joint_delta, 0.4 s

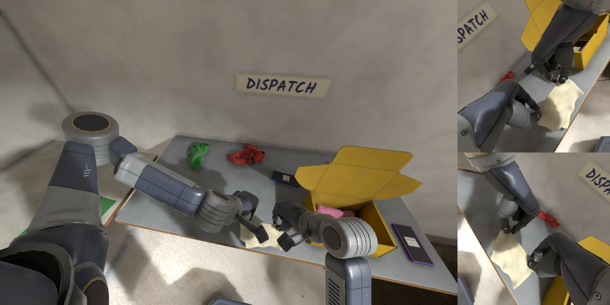R joints -25 3 17 132 14 -97 -9, 371 -97 160, 0 9 -100, 90 43 4, 0, tips 17 43 124, 16 59 125, 7 45 63, -10 43 56, -22 41 51. L joints 25 94 -112 123 38 -59 93, 380 -3 160, 1 -9 -100, -89 45 -5, 0, tips 15 -35 124, 17 -49 125, 7 -45 63, -10 -43 56, -22 -42 51. Torso joints 615. Base. Head 10 42. Camera 117 17 683, 73 13 -67, 17 -98 0

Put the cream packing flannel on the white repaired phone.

R499500500499499501500500t499509497i502490496m500500501r499500499l501499500 L503499499501498501500500t501490497i502510496m500501501r500500500l501500500 B485387502
